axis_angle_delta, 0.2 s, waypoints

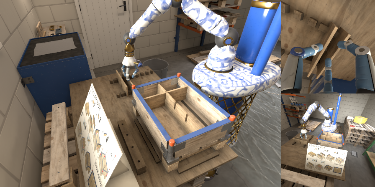R 539 -266 268, 8 1 -100, 100 -4 8, 45, tips 0 -23 146, 30 17 147, -29 17 147. Base. Camera 802 624 823, -28 -75 -60, -92 38 -4

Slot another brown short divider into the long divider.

position: 0.1 -0.7 -0.7; rotation: -0.15 -0.19 0.97 2.1; gripper: 4.5; thumb: 0.0 0.0 -0.1; index: 0.0 0.0 0.0; middle: 0.0 0.0 0.0
base: 0.0 0.0 0.0
